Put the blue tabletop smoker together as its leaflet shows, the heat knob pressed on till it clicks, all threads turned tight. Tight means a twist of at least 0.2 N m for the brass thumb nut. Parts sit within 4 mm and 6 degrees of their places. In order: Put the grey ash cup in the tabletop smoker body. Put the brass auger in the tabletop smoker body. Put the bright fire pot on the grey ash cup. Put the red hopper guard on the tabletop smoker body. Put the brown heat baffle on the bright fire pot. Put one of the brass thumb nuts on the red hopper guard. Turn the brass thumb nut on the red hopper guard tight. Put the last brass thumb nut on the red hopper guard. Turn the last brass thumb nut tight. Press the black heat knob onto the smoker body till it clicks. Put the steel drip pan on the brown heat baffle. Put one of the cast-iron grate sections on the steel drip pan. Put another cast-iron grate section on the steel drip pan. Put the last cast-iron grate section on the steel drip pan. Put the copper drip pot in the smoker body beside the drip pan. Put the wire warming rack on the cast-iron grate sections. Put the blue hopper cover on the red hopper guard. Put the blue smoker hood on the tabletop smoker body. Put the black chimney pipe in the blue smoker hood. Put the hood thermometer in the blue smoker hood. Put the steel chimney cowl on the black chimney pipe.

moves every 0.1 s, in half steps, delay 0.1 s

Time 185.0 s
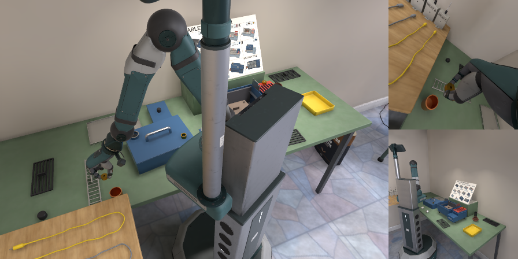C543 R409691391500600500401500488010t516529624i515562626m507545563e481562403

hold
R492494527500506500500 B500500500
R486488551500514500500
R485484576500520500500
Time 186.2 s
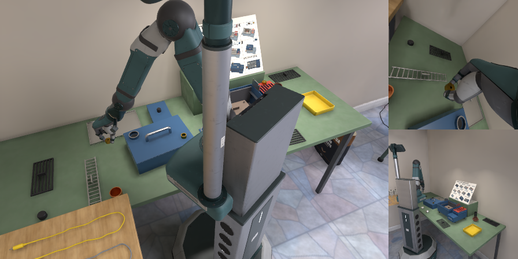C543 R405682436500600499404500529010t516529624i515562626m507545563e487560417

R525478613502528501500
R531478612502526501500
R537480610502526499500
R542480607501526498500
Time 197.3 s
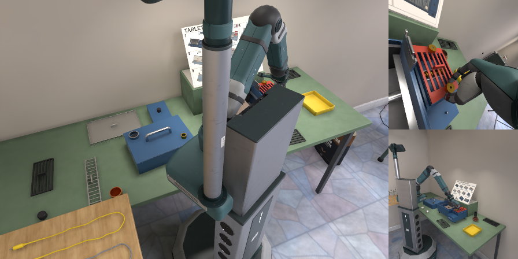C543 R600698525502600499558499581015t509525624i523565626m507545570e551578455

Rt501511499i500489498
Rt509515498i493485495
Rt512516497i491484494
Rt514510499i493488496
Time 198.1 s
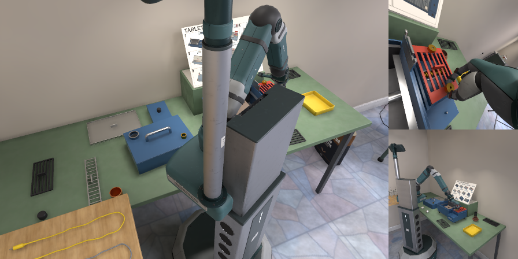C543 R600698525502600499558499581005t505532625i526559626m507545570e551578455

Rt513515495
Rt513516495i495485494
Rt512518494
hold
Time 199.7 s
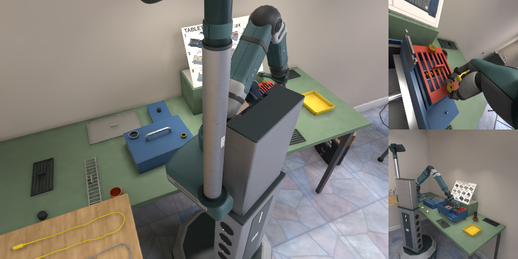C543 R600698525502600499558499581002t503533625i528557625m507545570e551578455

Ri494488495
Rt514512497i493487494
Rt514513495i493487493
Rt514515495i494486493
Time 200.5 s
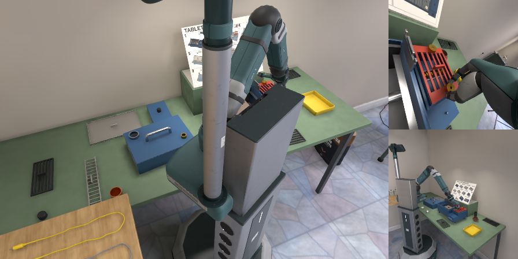C543 R600698526502600499558499581010t512528624i519562626m507545570e551578455

Rt502497500i498503500
Rt501496500i499504500
Rt497497499i502502499
Rt491500500i508500500
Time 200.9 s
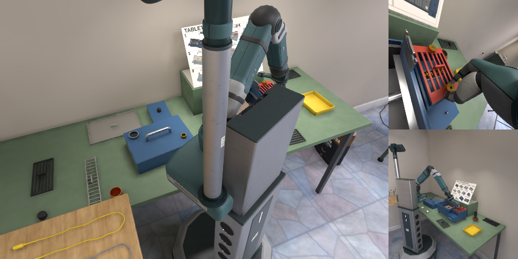C543 R600698526502600499558499581015t515525625i516566626m507545570e551578455

Rt487504500i513496500
Rt487507500i513494500
Rt494509500i507492499
Rt503512499i498489498
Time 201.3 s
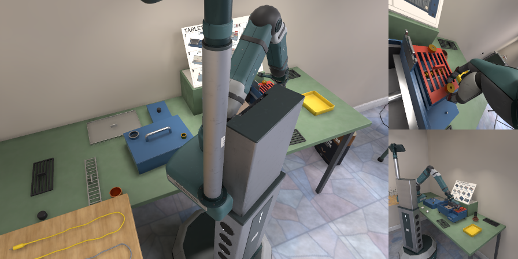C543 R600698525502600499558499581011t503527625i528563626m507545570e551578455

Rt510515498i492485495
Rt512516497i492484494
Rt514510499i494488496
Rt514511498i494488495
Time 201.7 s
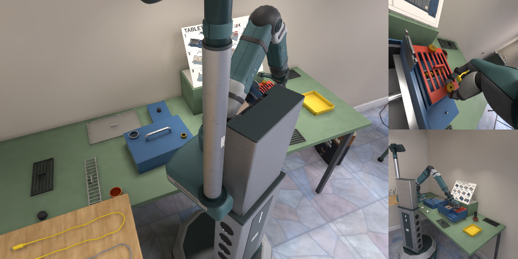C543 R600698525502600499558499581002t503534624i528557625m507545570e551578455

Rt514511497i493488495
Rt514513496
Rt514514495i494486494
Rt513516495
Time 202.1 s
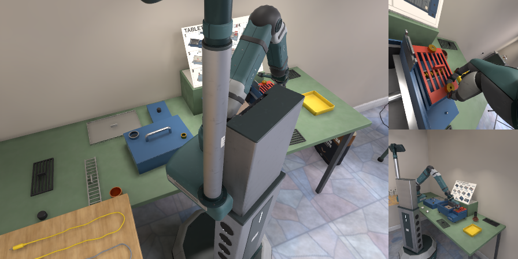C543 R600698526502600499558499581006t506531625i524559626m507545570e551578455

Rt513517494i496485493
hold
Ri499483494
Rt503498500i497502500
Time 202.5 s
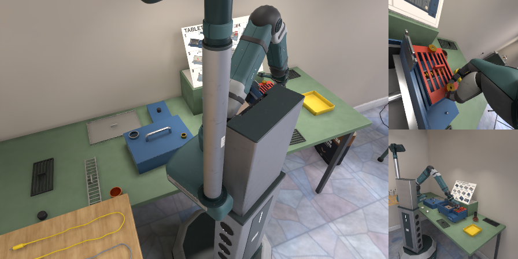C543 R600698526502600499558499581010t513528625i518562626m507545570e551578455

Rt502496500i498505500
Rt499496500i500504500
Rt494498500i506501500
Rt488502500i511497500
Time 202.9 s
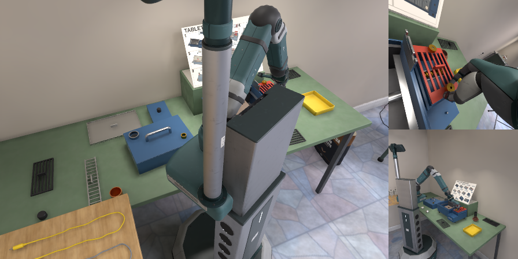C543 R600698526502600499558499581015t515525625i516566626m507545570e551578455

Rt486506500i514494500
Rt490508499i509493499
Rt499510499i502491498
Rt508514498i494486496
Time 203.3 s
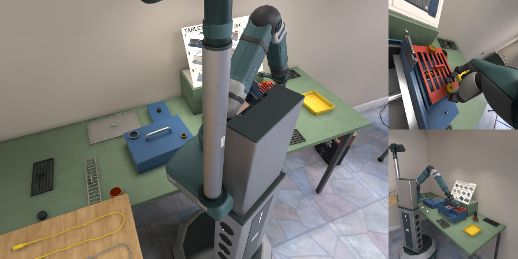C543 R600698525502600499558499581009t501529625i530561626m507545570e551578455

Rt512516498i491484495
Rt514511499i493488496
hold
Rt514511498i495488495
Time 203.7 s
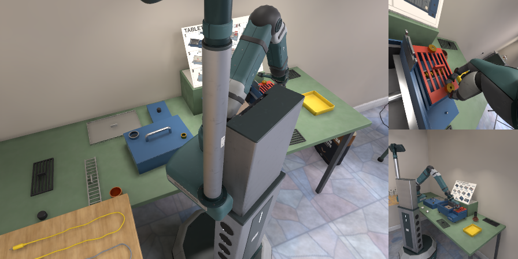C543 R600698526502600499558499581003t503533624i526557626m507545570e551578455

Rt514513496
Ri494487494
Rt514515495i494486494
hold
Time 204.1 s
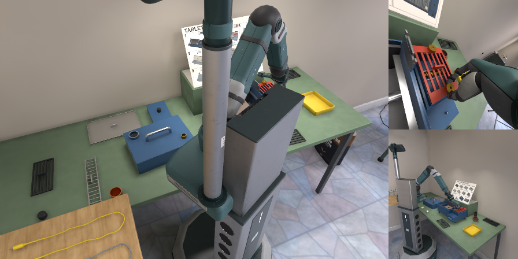C543 R600698526502600499558499581006t506531625i524559626m507545570e551578455

Rt513517494i497484494
hold
Rt504500499i497501499
Rt502497499i498504499
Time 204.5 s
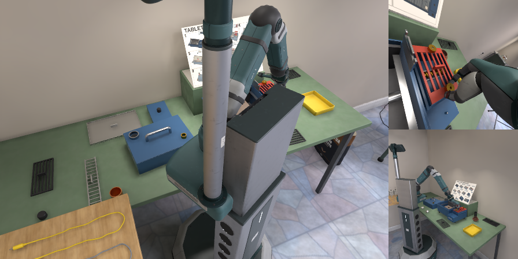C543 R600698526502600499558499581010t514528625i517562626m507545570e551578455

Rt500496500i499504500
Rt496497500i504502500
Rt490501500i510499500
Rt486505500i513495500
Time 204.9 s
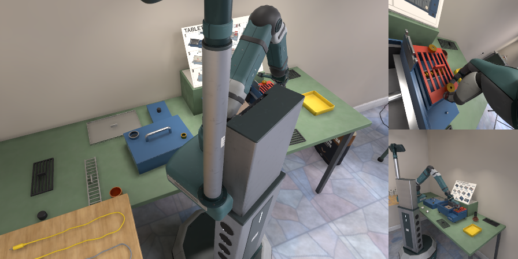C543 R600698525502600499558499581016t515525624i516566626m507545570e551578455

Rt487507500i512494500
Rt495509500i505492499
Rt505513499i497488497
Rt512516498i492484495
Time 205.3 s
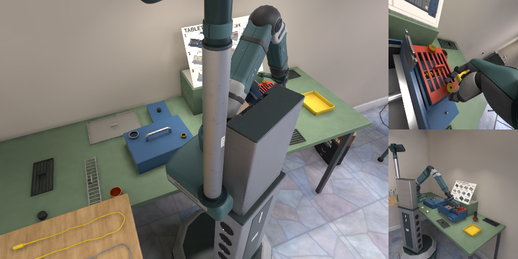C543 R600698525502600499558499581005t500532624i530559625m507545570e551578455

Rt515511499
Ri493488496
Rt513511498i493488495
Rt513512496
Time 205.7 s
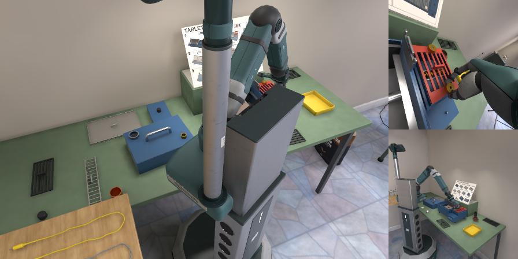C543 R600698525502600499558499581003t504533625i528557626m507545570e551578455

Rt514513496i494487494
Rt514515495i494486494
Rt514516495
Rt513517494i496485493
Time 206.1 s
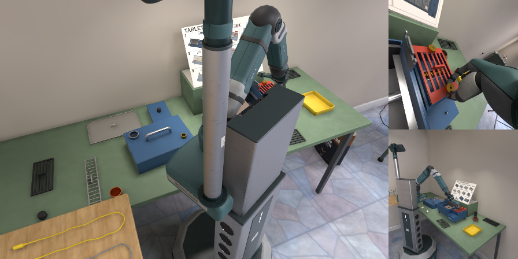C543 R600698526502600499558499581008t507530625i523560626m507545570e551578455

Ri497484494
Rt504500499i496501499
Rt502498500i498503500
Rt501496500i500504500
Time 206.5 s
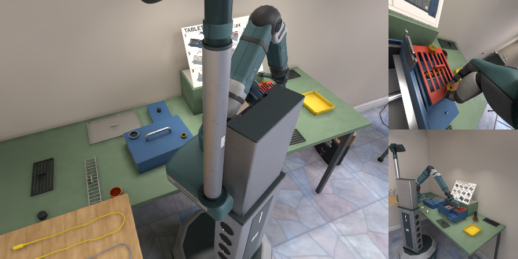C543 R600698526502600499558499581011t515528625i515563626m507545570e551578455

Rt498497500i502503500
Rt493499500i508500500
Rt487503500i512497500
Rt486507500i513493500
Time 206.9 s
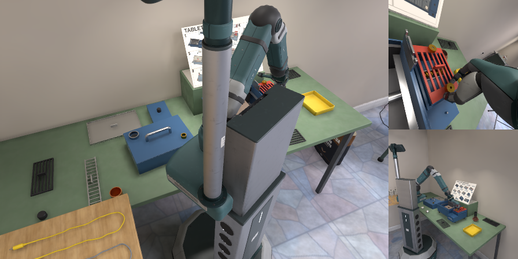C543 R600698525502600499558499581016t513524625i518566626m507545570e551578455

Rt491508499i508492499
Rt501511499i500489498
Rt510515498i494486496
Rt513516498i492484495
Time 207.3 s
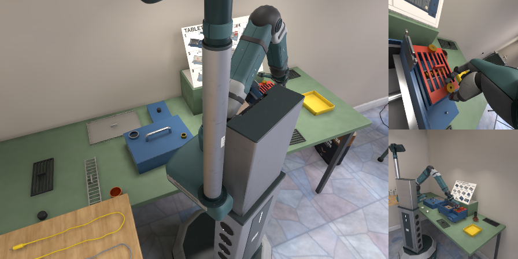C543 R600698525502600499558499581004t500532624i530558625m507545570e551578455

Rt514511499i493488496
Rt514511498i493488495
hold
Rt514513496i494487494
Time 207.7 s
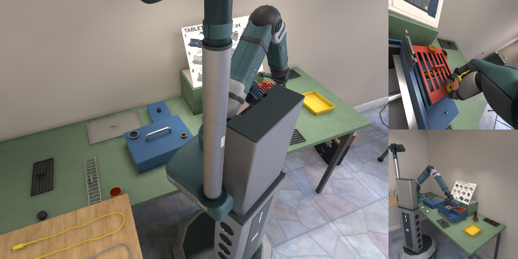C543 R600698526502600499558499581005t504532625i526558626m507545570e551578455

Rt514514495i494486493
Rt514515495
Rt513516495i495485494
Rt512518494
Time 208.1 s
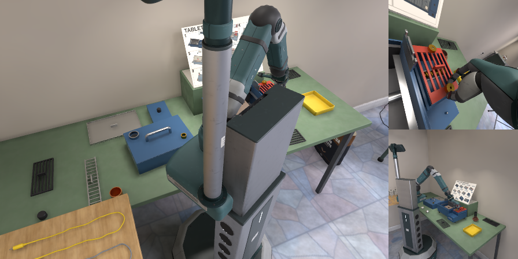C543 R600698526502600499558499581009t509529625i521561626m507545570e551578455

hold
Rt503499500i498501500
Rt501496500i499504500
Rt499496500i500504500
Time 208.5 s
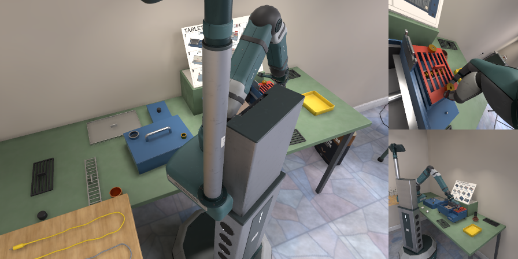C543 R600698526502600499558499581011t515528625i516563626m507545570e551578455

Rt495498499i505502499
Rt489502500i510498500
Rt486506500i513495500
R500500500t489508500i511493500
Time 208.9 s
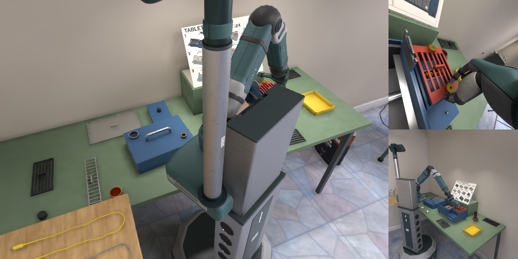C543 R600698525502600499558499581015t510525624i520566626m507545570e551578455

Rt497509500i503491499
Rt507513499i496487497
Rt512516498i492484495
Rt514511498i493487495
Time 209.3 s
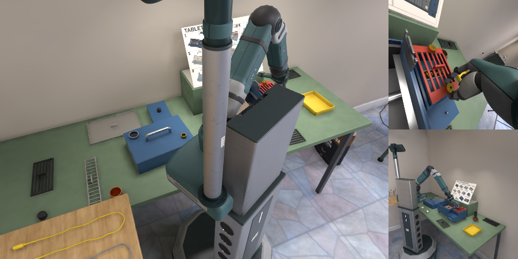C543 R600698525502600499558499581003t501533625i529557625m507545570e551578455

Rt514511498
Rt514511497
Ri494487494
Rt514513496i493487494
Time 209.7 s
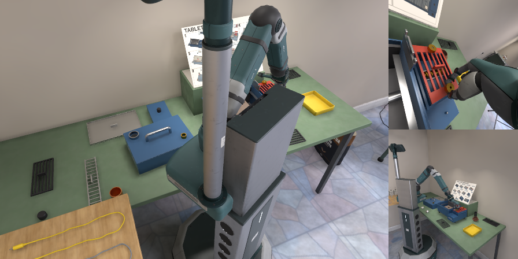C543 R600698525502600499558499581004t504532625i527557626m507545570e551578455

Rt514514495
Rt515515495i494486494
Rt513517495i495485494
hold
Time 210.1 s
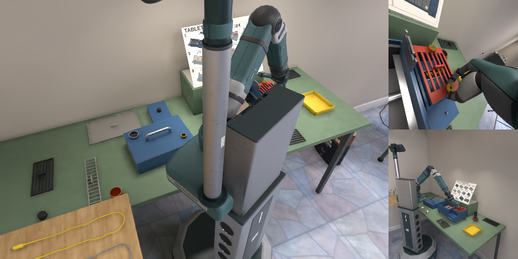C543 R600698526502600499558499581009t509529624i522561626m507545570e551578455

Rt504500499i496501499
Rt502497499i499503499
Rt501496499i500504499
Rt497497500i503502500
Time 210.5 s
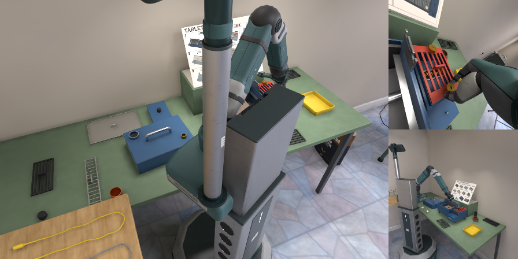C543 R600698526502600499558499582013t515527624i515564626m507545570e551578455

Rt492500500i509500500
Rt487504500i513496500
Rt487507500i513493500
Rt493509500i506492500
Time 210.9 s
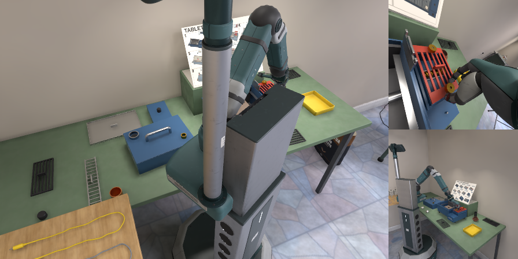C543 R600698525502600499558499581015t508525624i524565625m507545570e551578455

Rt503512499i498489498
Rt510516498i492485495
Rt512516497i492484494
Rt514511499i494488496
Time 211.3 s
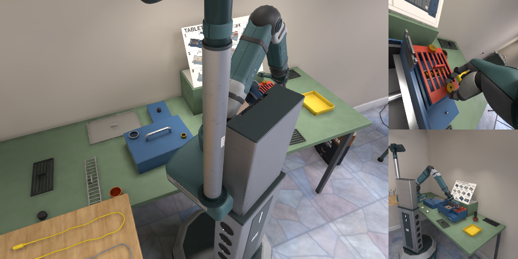C543 R600698525502600499558499581002t502534624i528557625m507545570e551578455

Rt514511498
Rt514511497i494488495
Rt514513496i493487494
Rt514514495
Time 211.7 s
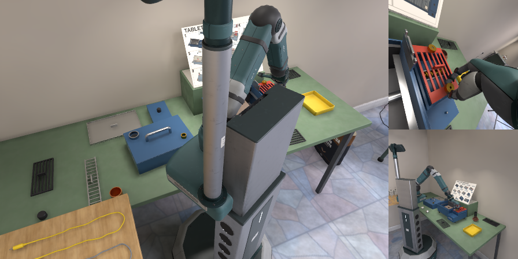C543 R600698525502600499558499581004t505532625i527558626m507545570e551578455

Rt514515495i494486494
hold
Rt512518495i497484494
hold
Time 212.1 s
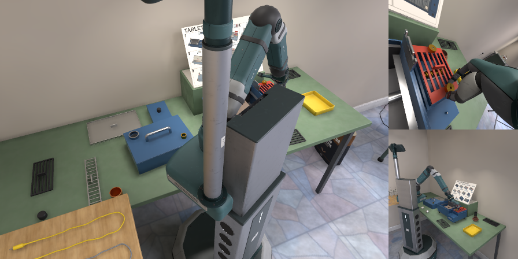C543 R600698526502600499558499581010t511529625i519562626m507545570e551578455

Rt503498499i497502499
Rt502496499i499505499
Rt499496499i501504499
Rt493498500i506501500
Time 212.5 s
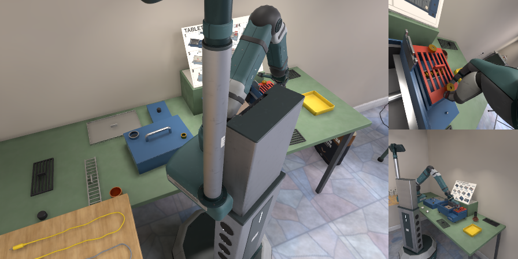C543 R600698526502600499558499582014t515526624i515565625m507545570e551578455

Rt488502500i511497500
Rt486506500i513494500
Rt490508500i509493500
Rt499511500i502491499
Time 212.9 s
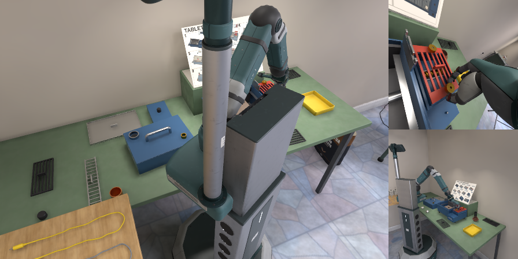C543 R600698525502600499558499581013t504526624i526564625m507545570e551578455

Rt508514499i494486497
Rt513516498i492484495
Rt514511499i493487496
Rt514511498i494488495
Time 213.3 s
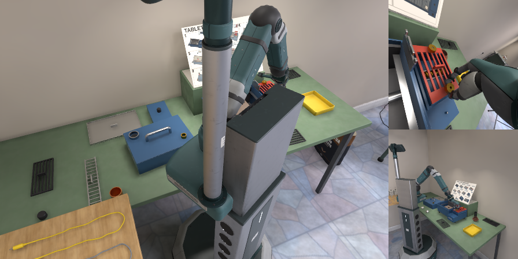C543 R600698525502600499558499581002t502534625i528557626m507545570e551578455

R500502500t514511497
Rt514513496i494487494
Rt514514496i494487494
Rt514515495i494486494
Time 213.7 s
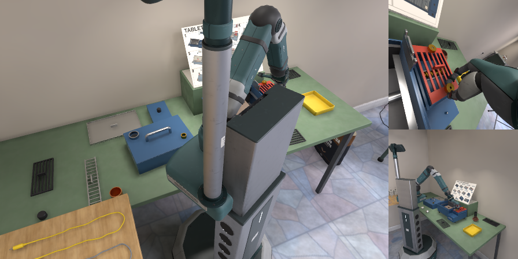C543 R600698526502600499558499581005t505531625i525558626m507545570e551578455

Ri495485494
Rt513517494
hold
Rt504500499i498501499
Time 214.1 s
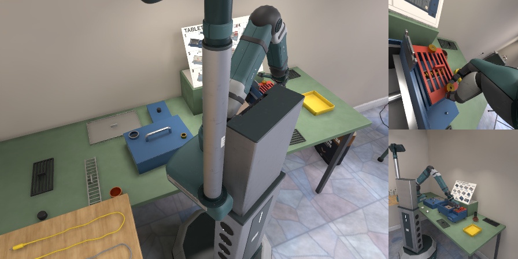C543 R600698526502600499558499581010t512528625i518561626m507545570e551578455

Rt501497500i498504500
Rt500496500i499504500
Rt496498500i504502500
Rt490501500i510499500
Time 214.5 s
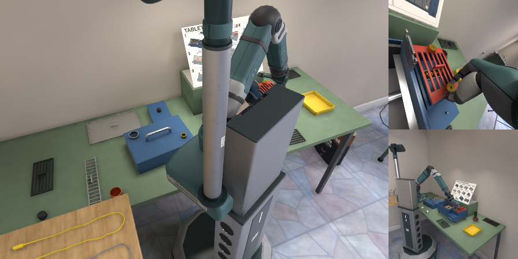C543 R600699526502600499558499581014t515526624i515565626m507545570e551578455

Rt486505500i513496500
Rt487507500i512494500
Rt496509500i505492499
Rt505513499i497488497
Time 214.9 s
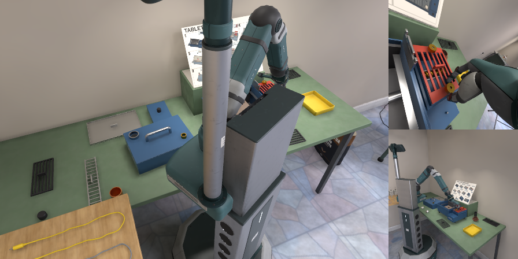C543 R600699525502600499558499581010t502528625i529563626m507545570e551578455

Rt512516498i492484495
Rt515511499
Rt514510498
Rt514511497i494488495
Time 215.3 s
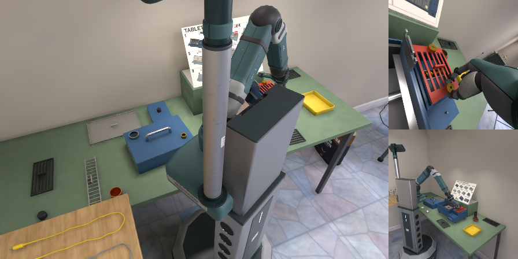C543 R600698525502600499558499581002t503534625i528557625m507545570e551578455

Ri493487494
Rt514513496i493487494
Ri493487494
Rt514516495i494486494
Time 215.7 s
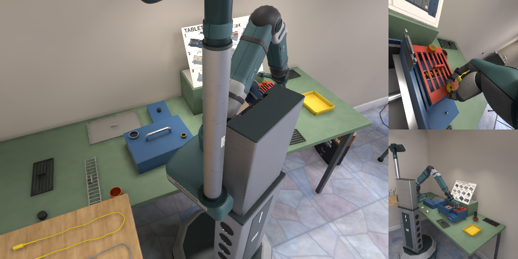C543 R600699526502600499558499581006t505531625i525559626m507545570e551578455

Rt513517494
Rt512518494i498484494
Rt505500499i497501499
Rt503498500i498503500
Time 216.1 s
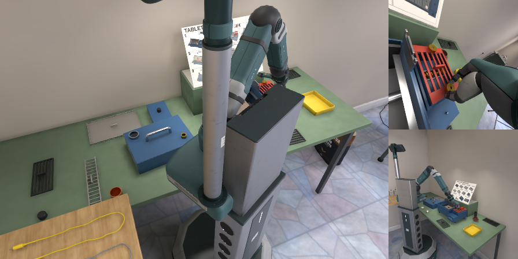C543 R600699526502600499558499581010t513528625i518562626m507545570e551578455

Rt501496500i499504500
Rt498497500i502503500
Rt492499500i507501500
Rt487503500i512497500
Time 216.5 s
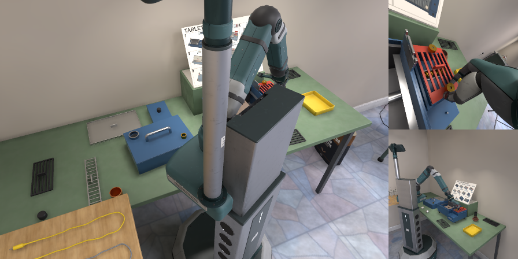C543 R600699526502600499558499581016t515525625i516566626m507545570e551578455

Rt486507500i513493500
Rt492508499i508492499
Rt501511499i500489498
Rt509515498i493485496
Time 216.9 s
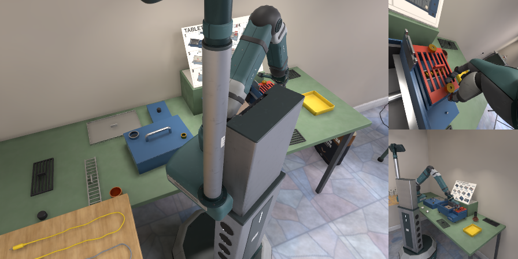C543 R600698525502600499558499581008t501530625i530561626m507545570e551578455

Rt512516498i491484495
Rt514511499i493488496
Rt514511498i494488495
hold
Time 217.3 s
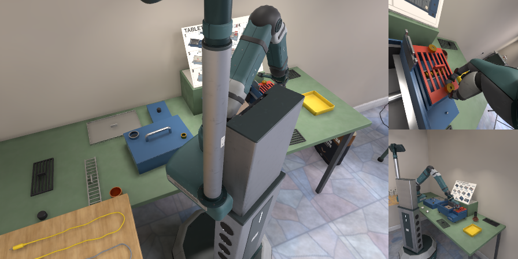C543 R600698526502600499558499581003t503533625i526557626m507545570e551578455

Rt514513496i494487494
Rt514514495
Rt514515495
Rt513517494i496485493
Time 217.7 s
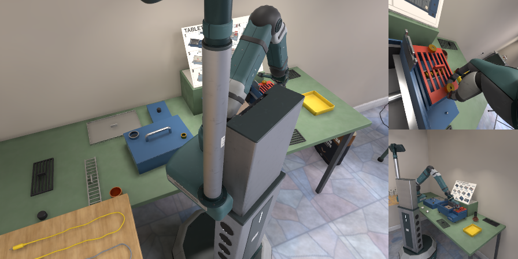C543 R600698526502600499558499581007t507530625i523560626m507545570e551578455

hold
Rt511518494
Rt503499500i497501500
Rt502496500i499504500
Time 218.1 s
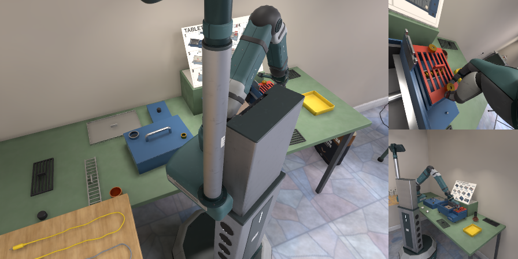C543 R600699526502600499558499581010t514528625i517562626m507545570e551578455

Rt500496500i500504500
Rt495498500i505502500
Rt489502500i511499500
Rt485506500i513495500
